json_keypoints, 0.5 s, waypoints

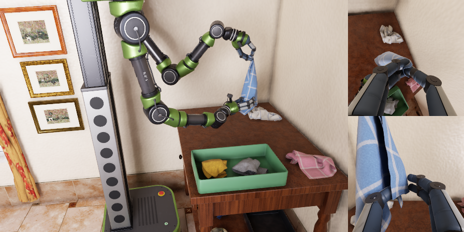R 677 -54 983, 97 4 24, 4 -100 0, 6, tips 0 -12 145, 12 11 147, -12 11 146. L 676 -5 1203, 57 12 -81, 73 -52 44, 0, tips 0 3 144, 12 -3 147, -12 0 145. Base. Camera 90 -1291 1542, 12 89 -43, 99 -15 -5
{"right": {"points": [560.5, -58.2, 953.7, 676.3, -40.9, 982.8, 677.3, -66.6, 982.8], "thumb": [0.0, -11.5, 145.3], "index": [11.5, 11.3, 146.8], "middle": [-11.5, 11.2, 146.4]}, "left": {"points": [607.2, -18.9, 1300.2, 683.1, -9.8, 1207.1, 668.5, 0.7, 1198.4], "thumb": [0.0, 2.5, 144.3], "index": [11.5, -2.8, 146.9], "middle": [-11.5, 0.2, 145.4]}, "base": [0.0, 0.0, 0.000]}

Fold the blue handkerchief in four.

{"right": {"points": [559.7, -58.1, 953.3, 675.7, -43.2, 982.2, 676.5, -63.7, 982.2], "thumb": [0.0, 14.2, 130.8], "index": [11.5, -9.7, 136.6], "middle": [-11.5, -9.4, 136.6]}, "left": {"points": [607.2, -19.0, 1300.2, 683.1, -9.8, 1207.2, 668.5, 0.7, 1198.4], "thumb": [0.0, -26.2, 123.9], "index": [11.5, 22.9, 131.3], "middle": [-11.5, 22.4, 131.2]}}
